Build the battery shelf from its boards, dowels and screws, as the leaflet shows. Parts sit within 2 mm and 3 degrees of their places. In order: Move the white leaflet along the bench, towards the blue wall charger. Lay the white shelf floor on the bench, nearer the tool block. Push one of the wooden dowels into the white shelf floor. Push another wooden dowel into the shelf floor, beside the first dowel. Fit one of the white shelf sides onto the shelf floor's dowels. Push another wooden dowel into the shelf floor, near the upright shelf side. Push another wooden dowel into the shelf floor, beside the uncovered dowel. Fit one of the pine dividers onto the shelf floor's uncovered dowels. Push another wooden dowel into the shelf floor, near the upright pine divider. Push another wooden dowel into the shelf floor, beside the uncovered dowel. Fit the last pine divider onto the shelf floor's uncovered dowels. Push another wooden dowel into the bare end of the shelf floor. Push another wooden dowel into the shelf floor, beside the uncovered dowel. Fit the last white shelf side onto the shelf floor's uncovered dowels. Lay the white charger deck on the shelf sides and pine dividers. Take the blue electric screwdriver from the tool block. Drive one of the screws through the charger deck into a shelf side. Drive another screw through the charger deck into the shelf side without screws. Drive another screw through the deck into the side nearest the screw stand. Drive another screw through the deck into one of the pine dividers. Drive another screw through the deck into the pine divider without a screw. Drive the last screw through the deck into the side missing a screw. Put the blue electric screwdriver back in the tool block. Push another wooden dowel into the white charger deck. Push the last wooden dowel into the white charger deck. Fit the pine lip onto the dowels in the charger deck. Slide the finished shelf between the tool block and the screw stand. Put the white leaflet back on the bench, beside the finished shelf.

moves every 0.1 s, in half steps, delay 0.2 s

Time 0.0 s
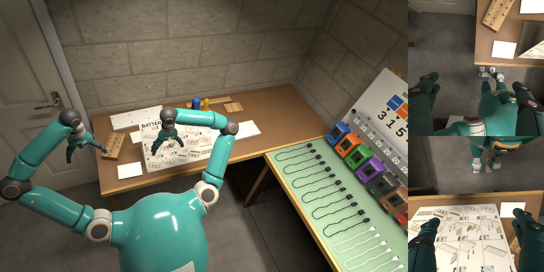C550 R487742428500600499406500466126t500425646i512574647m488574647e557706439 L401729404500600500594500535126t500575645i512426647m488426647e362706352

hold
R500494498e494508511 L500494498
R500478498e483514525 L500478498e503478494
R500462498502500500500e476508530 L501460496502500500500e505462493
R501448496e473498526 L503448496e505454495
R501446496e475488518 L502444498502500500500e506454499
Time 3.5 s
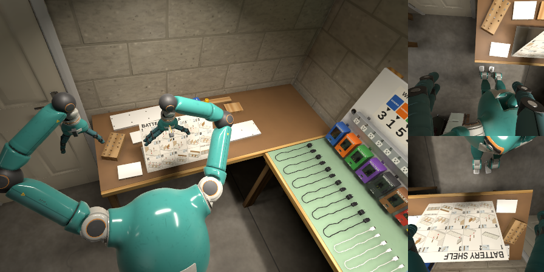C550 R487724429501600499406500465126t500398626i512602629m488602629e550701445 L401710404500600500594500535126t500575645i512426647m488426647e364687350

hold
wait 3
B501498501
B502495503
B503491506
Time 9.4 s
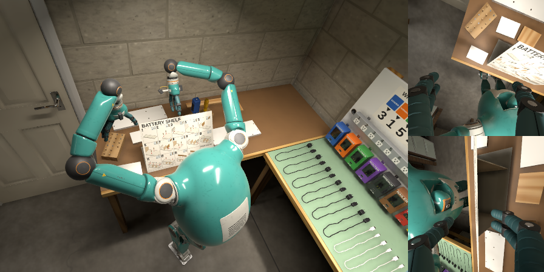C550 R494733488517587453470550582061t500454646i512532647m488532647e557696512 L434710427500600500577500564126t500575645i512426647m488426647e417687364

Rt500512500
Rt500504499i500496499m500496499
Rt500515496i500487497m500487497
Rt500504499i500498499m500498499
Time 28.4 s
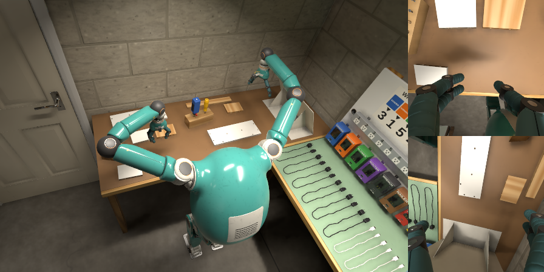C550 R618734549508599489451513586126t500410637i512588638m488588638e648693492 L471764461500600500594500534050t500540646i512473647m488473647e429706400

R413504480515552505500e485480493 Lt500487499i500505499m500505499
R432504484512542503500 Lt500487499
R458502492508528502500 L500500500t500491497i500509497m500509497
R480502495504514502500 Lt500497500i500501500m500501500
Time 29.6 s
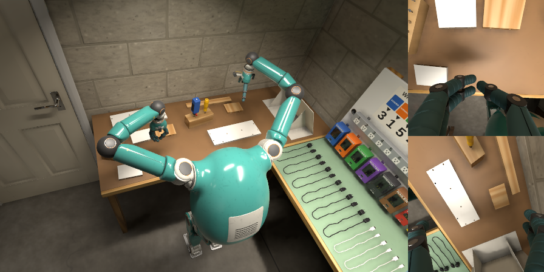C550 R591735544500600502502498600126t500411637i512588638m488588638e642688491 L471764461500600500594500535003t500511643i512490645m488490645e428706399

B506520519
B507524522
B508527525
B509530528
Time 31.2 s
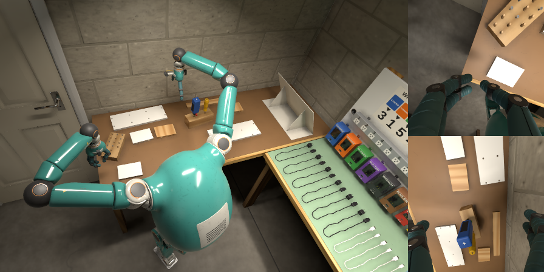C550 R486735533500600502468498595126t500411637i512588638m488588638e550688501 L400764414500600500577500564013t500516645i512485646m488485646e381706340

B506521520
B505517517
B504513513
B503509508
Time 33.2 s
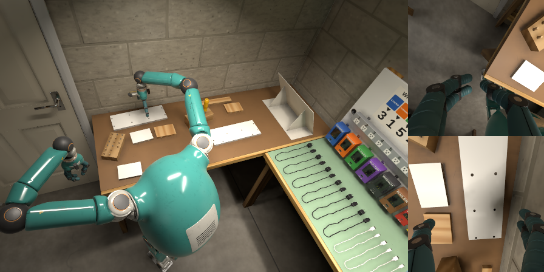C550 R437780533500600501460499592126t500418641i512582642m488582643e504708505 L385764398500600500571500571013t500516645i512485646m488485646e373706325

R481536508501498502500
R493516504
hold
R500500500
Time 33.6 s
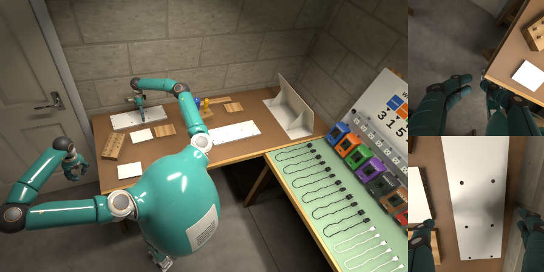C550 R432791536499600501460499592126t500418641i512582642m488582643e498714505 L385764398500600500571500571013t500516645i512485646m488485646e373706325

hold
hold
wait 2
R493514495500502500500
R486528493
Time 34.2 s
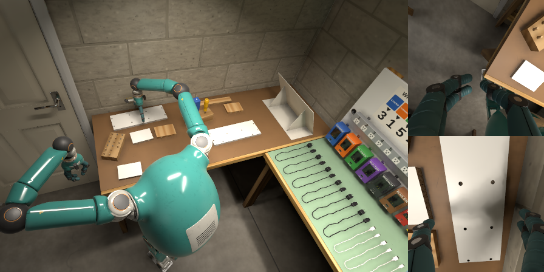C550 R431791536499600502460498591126t500418641i512582642m488582643e498714505 L385764398500600500570500571013t500516645i512485646m488485646e373706325

R489536493499500498500
R496536498496500498500
R498538501493500498500
R501538502
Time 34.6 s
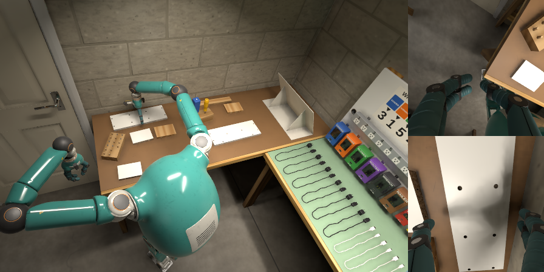C550 R430798534500600500460500592126t500418641i512582642m488582642e495718505 L385764398500600500570500571013t500516645i512485646m488485646e373706325

R500534500496500498500
R500526500496500498500
R499516498
hold
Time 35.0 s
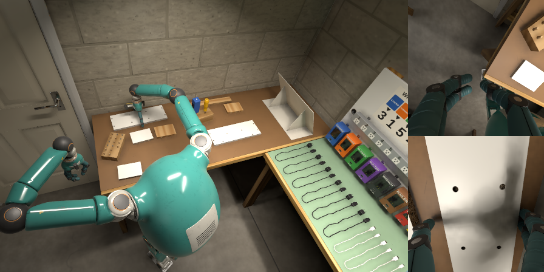C550 R430804535501600497460504592126t500418641i512582642m488582642e493723505 L385764398500600500571500571013t500516645i512485646m488485646e373706325

hold
R500504500t500504502i500497502m500494503
Rt500512504i500489505m500486504
Rm500486504
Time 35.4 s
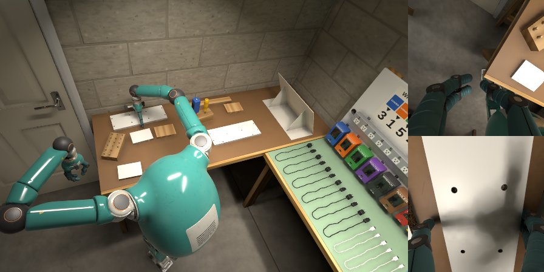C550 R430805534501600497461503592126t500418641i512582642m488582642e492724505 L385764398500600500571500571013t500516645i512485646m488485646e373706325

Ri500489504m500493503
Rt500503501i500490503m500505498
hold
Rt500503501i500494503
Rt500506501
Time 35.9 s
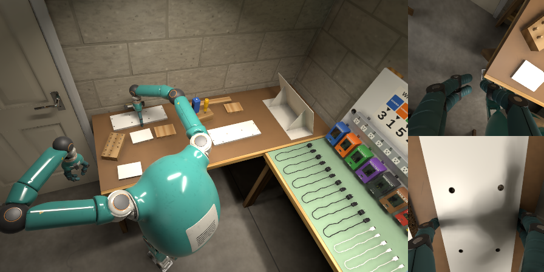C550 R429805535501600497461503592126t500428645i512577644m488577644e492724505 L385764398500600500570500571013t500516645i512485646m488485646e373706325

Rt500512500m500502499
Ri500504498
hold
Rt500506504i500492503m500494503
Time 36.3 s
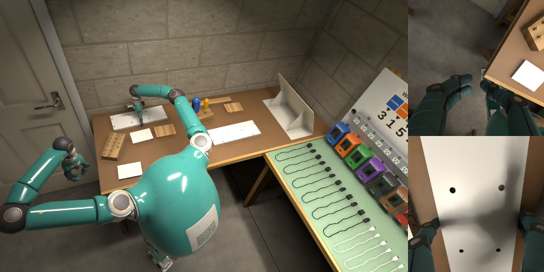C550 R429805535501600497460503592126t500432645i512578644m488582642e492724505 L385764398500600500571500571013t500516645i512485646m488485646e373706325

Rt500517506i500480507m500485506
Rt500527506i500473509m500478508
Rt500528504m500482506
Rt500532501i500471508m500478507
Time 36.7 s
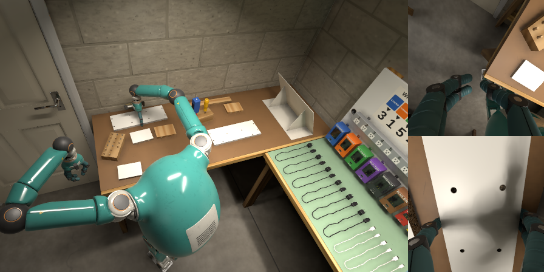C550 R429805534501600496460504592126t500434646i512578644m488579643e492724505 L385764398500600500571500571013t500516645i512485646m488485646e373706325

Rt500533500m500479507
Ri500470508
hold
R502506499
R502490499
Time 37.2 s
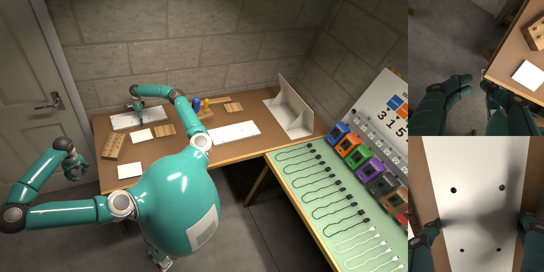C550 R429805535501600497460503592125t500435646i512576645m488577645e492724505 L385764398500600500571500571013t500516645i512485646m488485646e373706325

R500472500e499480496
R500448500
R499436493
R491436468
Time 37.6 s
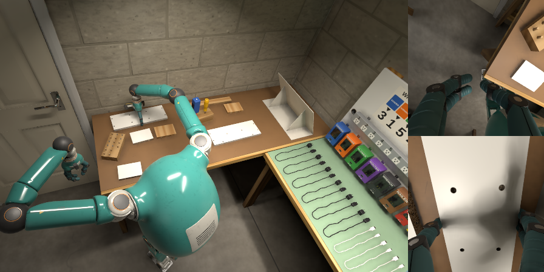C550 R429802535502600496460504592125t500434646i512576645m488576645e493721504 L385764398500600500570500571013t500516645i512485646m488485646e373706325

R485444442m500481506
R479448426
R479452419e499452483
R480458420e493454480
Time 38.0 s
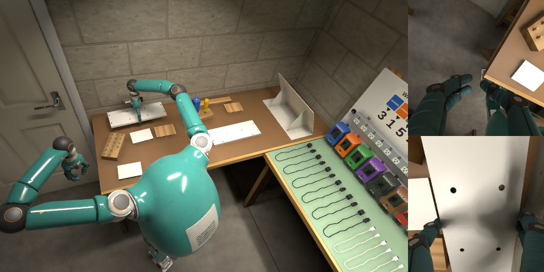C550 R427789526502600496460504592125t500434646i512576645m488576645e495712503 L385764398500600500570500571013t500516645i512485646m488485646e373706325

R481464425
R485474445
R490486464
R496492483
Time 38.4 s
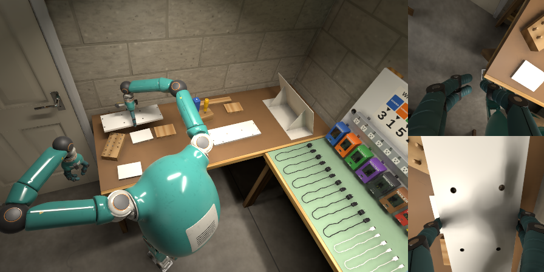C550 R423781509502600497460504592125t500434646i512576645m488576645e493704499 L385764398500600500571500571013t500516645i512485646m488485646e373706325

hold
hold
hold
Ri500469508m500482506 B498500496
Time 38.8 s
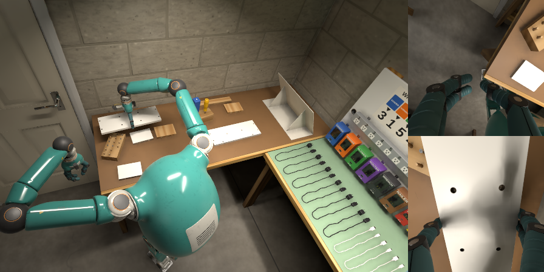C550 R422780506502600496460504592125t500434646i512576645m488576645e493703499 L385764398500600500571500571013t500516645i512485646m488485646e373706325

B491501482
B481501464
B472502449
B468502441
B468503440
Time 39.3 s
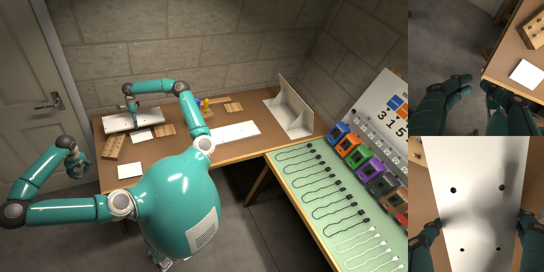C550 R431780508502600496465505594125t500434646i512576645m488577645e502704496 L388765402501600499574500567013t500516645i512485646m488485646e373706329

Rt500533501m500483505 B472502447
R496498499500502500500 B480501461
B490501479
R498498503500500500500
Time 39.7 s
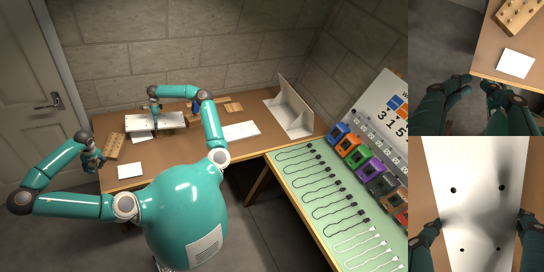C550 R464780506501600496482504598125t500434646i512576645m488577645e530704483 L403764409500600500585500553013t500516645i512485646m488485646e374706340

hold
hold
hold
hold
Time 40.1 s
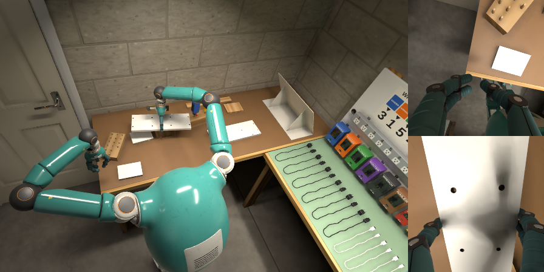C550 R469780506501600496486504599125t500434646i512576645m488576645e536703480 L405765411500600499586500550013t500516645i512485646m488485646e374706343

Rt500534501m500484505
hold
hold
R500498500
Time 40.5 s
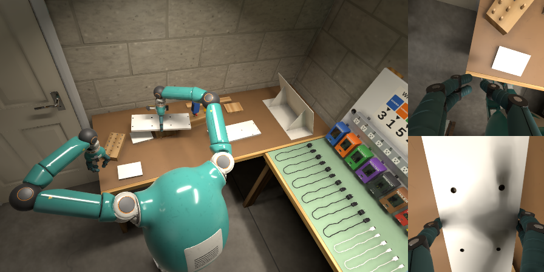C550 R470779505500600496486504599125t500434646i512576645m488576645e536703480 L405764411500600500586500550013t500516645i512485646m488485646e375706343

R501496498
R506496487500498500500
R516498467500494500500
R528506446500490500500i500468508m500485505
R539520427500486500500
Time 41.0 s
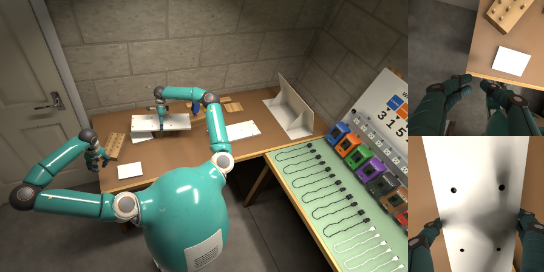C550 R470780504501600496485504599125t500435646i512576645m488577645e538702480 L405764411500600500586500550013t500516645i512485646m488485646e375706343

R543532418502484501500e544482496
R544538416500484500500e535484495
R542538419500486500500e529490496
R543542418500484500500e523498499
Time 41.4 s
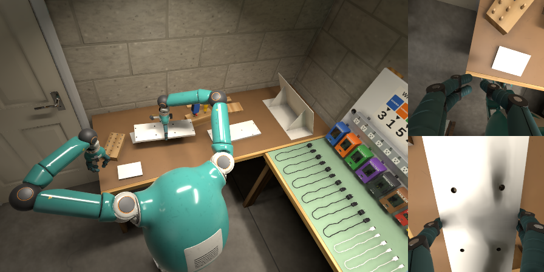C550 R478784490501600497476503597125t500435646i512576645m488577645e546700479 L405764411500600500586500550013t500516645i512485646m488485646e375706343

R535536432500486500500e514500500
R527532448499490502500e507500500
R518536467497494500500i500467508m500486505
R509538484
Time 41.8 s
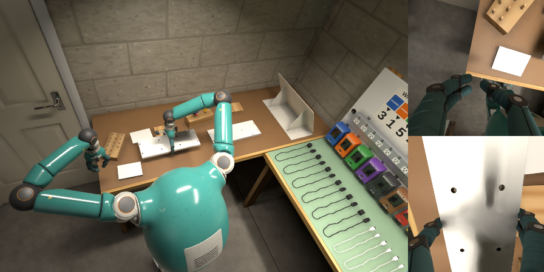C550 R487794472501600498464502593125t500435646i512576645m488577645e551698479 L405764411500600500586500550013t500516645i512485646m488485646e375706343

R501530496
R500524500
R500516500
R500514500
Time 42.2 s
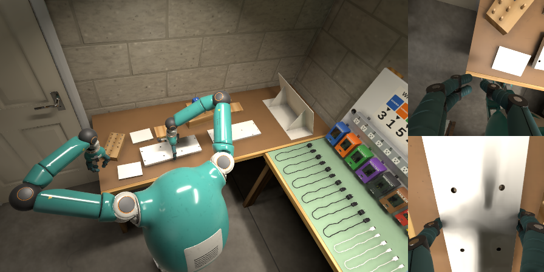C550 R489802469501600497463503593125t500435646i512576645m488577645e549702481 L405764411500600500586500550013t500516645i512485646m488485646e375706343

R500508500
Rm500487504
hold
hold
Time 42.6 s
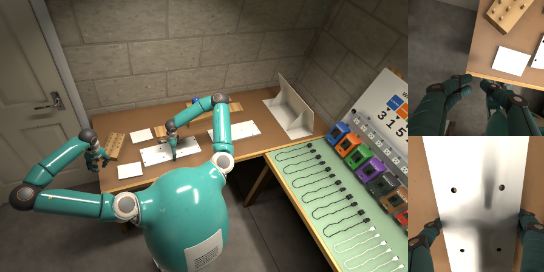C550 R488804469501600497463503593125t500435646i512577645m488577644e548703481 L405764411500600500586500550013t500516645i512485646m488485646e375706343

R500504500t500524502i500476507m500491503
Rt500507501i500493502m500497501
Rt500499500i500501500m500501500
Rt500498500i500502499m500502499
Rt500497500i500503498m500503498
Rt500496501i500503498m500504497
Rt500487497i500508495m500510494
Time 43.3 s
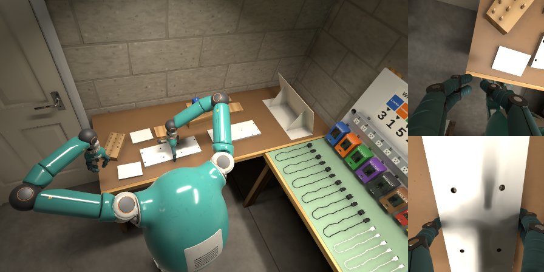C550 R488805469501600497463503593126t500432645i512579644m488579643e548703481 L405765411500600500586500550013t500516645i512485646m488485646e375706343

Rt500483494i500507495m500507496
Rt500484493i500505497m500502499
Rt500494496i500499500m500497502
R500494500t500501501i500496503m500494504 L499502504500498500500
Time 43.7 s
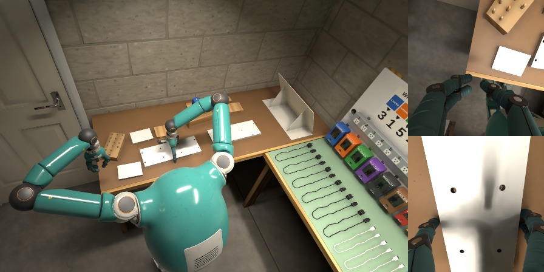C550 R488805469501600497463503593126t500418642i512586639m488587639e548703481 L405764411500600500586500550013t500516645i512485646m488485646e375706343

R500478500t500504502i500494503 L502508521500492500500
R502458501i500496503 L506518541499484502500
R508444506 L510528563500474503500
R519436511501500498500t500502501i500498502m500498501e540468484 L512536581500466503500
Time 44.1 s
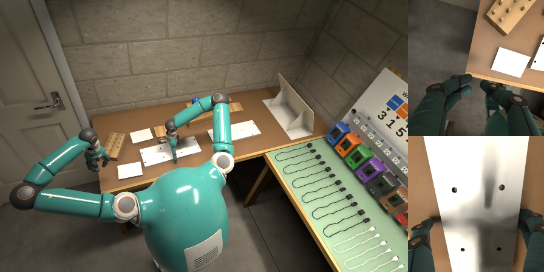C550 R489803469501600497463503593126t500416641i512583641m488582642e549702481 L405765412500600500585500552013t500516645i512485646m488485646e374706345

R537430521503500500500t500506503i500497501m500496502e561466479 L512540588500464503500
R553424529t500500499i500498501m500499500 L512538588502464504500
R559422534t500500501m500500501 L513538587501464506500
R559420534502500501500t500498499m500501500 L514538588499464504500
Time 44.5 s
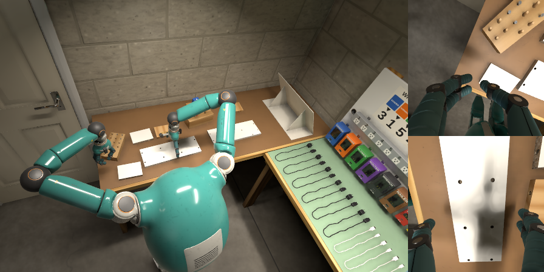C550 R494787472500600498463502593126t500420643i512580643m488579643e563695476 L407774431498600499569502573013t500516645i512485646m488485646e376707368

R556424532 L513538590500462503500e532514588
R551432528 L511538586500464503500e537516584
R537450521501502498500 L511536583500466503500e538520578
R524468514 L510534573500470503500e538520568
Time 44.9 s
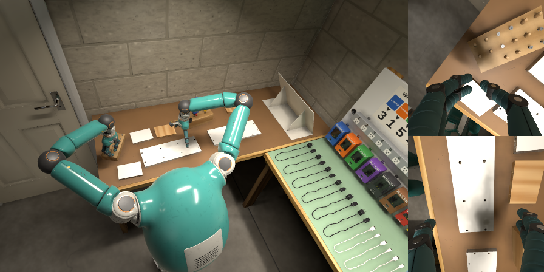C550 R507771479499600499462500593126t500419642i512579644m488580644e581694470 L410782450496600497546505589013t500516645i512485646m488485646e383710387

R510486507501500498500 L507524553500478503500
L503514534502486501500
L501506513502494501500
L500500503
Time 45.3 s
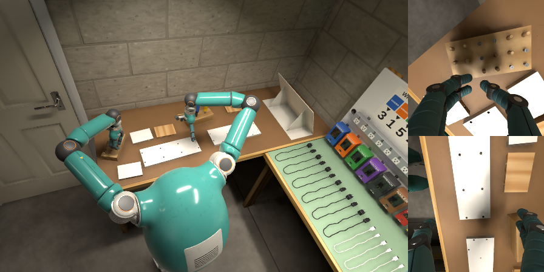C550 R511765482500600500463500593126t500419642i512579644m488580644e584694469 L412788464495600495527506596013t500516645i512485646m488485646e390714399

R500500500
L500500500
hold
hold
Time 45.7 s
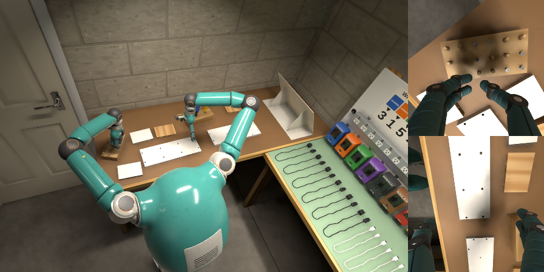C550 R511765482500600500463500593126t500419642i512579644m488580644e584694469 L412788465494600496526506596013t500516645i512485646m488485646e390714399

hold
L497510505
L492522509
L493526507
L495524504
L498522503
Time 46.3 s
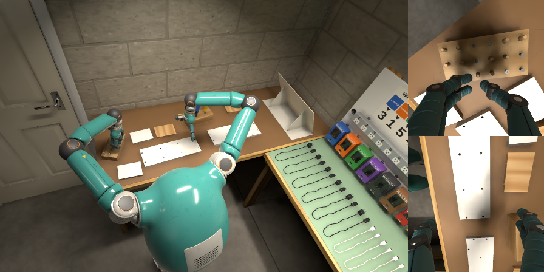C550 R511765482500600500463500593126t500419642i512579644m488580644e584694469 L411791466494600496526506596013t500516645i512485646m488485646e390716400

L499518502
L500510500
hold
hold
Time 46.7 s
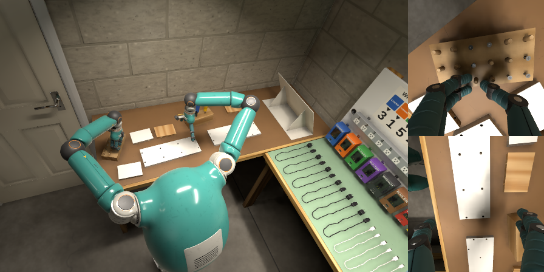C550 R511765482500600500463500593126t500419642i512579644m488580644e584694469 L411795467494600496526505596013t500515645i512485646m488485646e390718401

hold
Lt500502501
hold
hold
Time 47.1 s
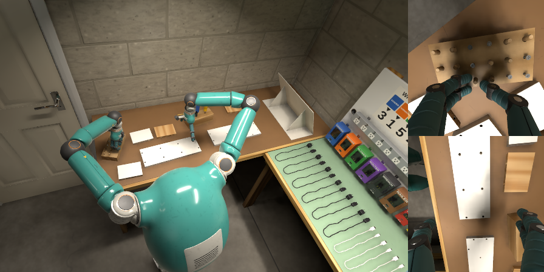C550 R511765482500600500463500593126t500419642i512579644m488580644e584694469 L411795467494600496526505596012t500515645i512485646m488485646e390718401

hold
hold
L500500497t500503502
L500496497
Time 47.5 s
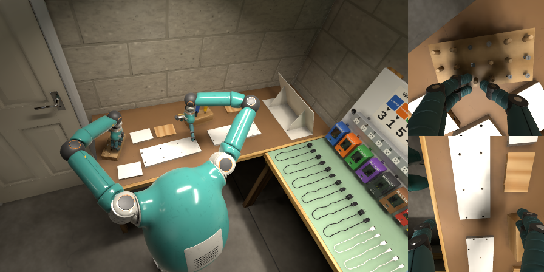C550 R511765482500600500463500593126t500419642i512579644m488580644e584694469 L411795467494600496526505596012t500515645i512485646m488485646e390718401

hold
L502502501
hold
L500502500
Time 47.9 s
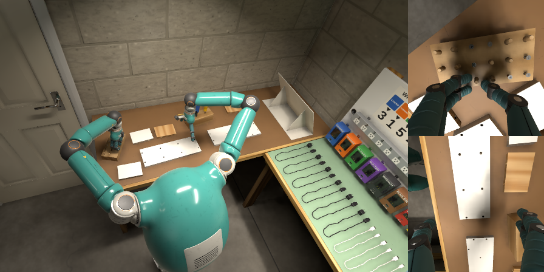C550 R511765482500600500463500593126t500419642i512579644m488580644e584694469 L411795466494600496526505596015t500517646i512485646m488485646e390718401

Lt500494499i500504500m500504500
Lt500493499
Lt500493499i500505500m500505500
Lt500494500i500505500m500505500
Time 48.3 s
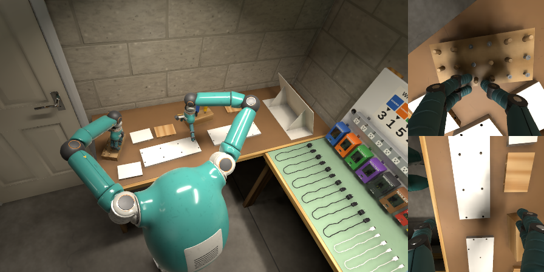C550 R511765482500600500463500593126t500419642i512579644m488580644e584694469 L411795466494600496526505596011t500515646i512487647m488487647e390718401

Lt500495500i500505500m500505500
Lt500499500i500502500m500505500
Lt500498499m500501500
Lt500497498i500503498m500500499
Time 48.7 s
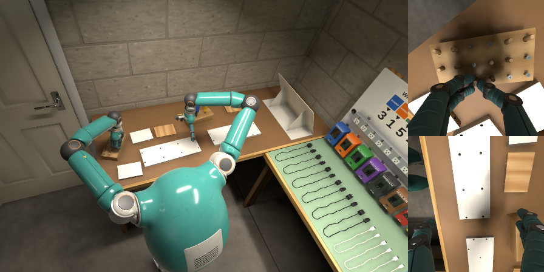C550 R511765482500600500463500593126t500419642i512579644m488580644e584694469 L411795466494600496526505596001t500509646i512490647m488492647e390718401

hold
Lt500497499
Li500502499
L500492500
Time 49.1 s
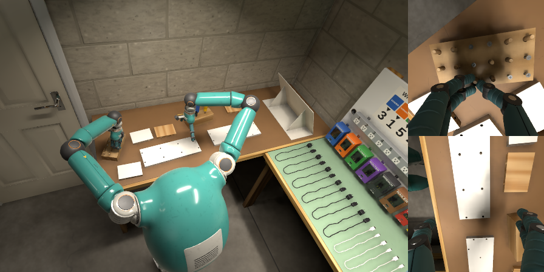C550 R511765482500600500463500593126t500419642i512579644m488580644e584694469 L411795466494600496526506596000t500508645i512490647m488493646e390718401

L500484500
L500480500
L500480500
L500474500
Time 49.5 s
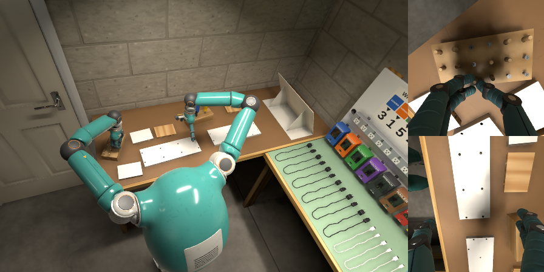C550 R511765482500600500463500593126t500419642i512579644m488580644e584694469 L411793466494600496526506596000t500508645i512490647m488493646e390717400

L500468500
L500478500
hold
hold
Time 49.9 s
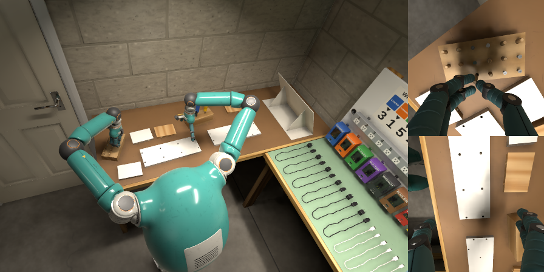C550 R511765482500600500463500593126t500419642i512579644m488580644e584694469 L411788466494600496526506596000t500508645i512490647m488493646e390715400

L516486499
L535474495
L565476491
L588490488
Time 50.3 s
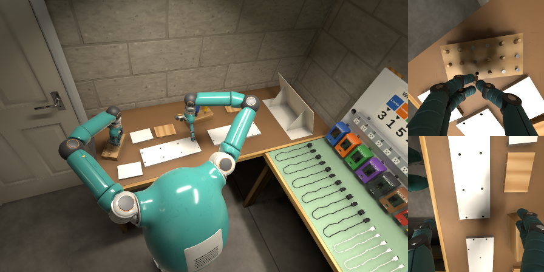C550 R511765482500600500463500593126t500419642i512579644m488580644e584694469 L413785466494600496526505596000t500508645i512490647m488493646e391713400

L596510489e531488526
L594526487
L590534487498500499500
L581532488
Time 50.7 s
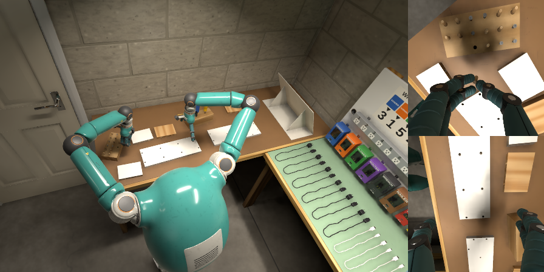C550 R511765482500600500463500593126t500419642i512579644m488580644e584694469 L429784464494600496526505596000t500508645i512490647m488493646e396710403

L559524492
L538516495
L519508497
hold
